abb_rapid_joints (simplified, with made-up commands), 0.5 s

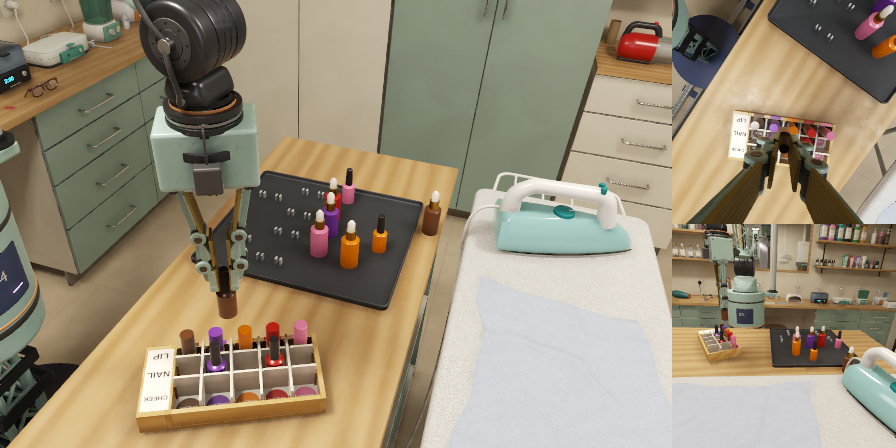R joints 4 25 122 2 32 -122, 641 -35 206, 1 1 -100, 89 45 2, 14. Torso joints 148. Camera 956 -569 729, -22 78 -58, 95 30 4
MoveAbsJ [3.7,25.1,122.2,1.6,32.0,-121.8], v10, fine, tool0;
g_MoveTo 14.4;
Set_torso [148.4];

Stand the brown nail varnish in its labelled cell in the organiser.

MoveAbsJ [9.3,23.1,125.8,-0.1,31.2,-125.8], v150, fine, tool0;
g_MoveTo 9.0;
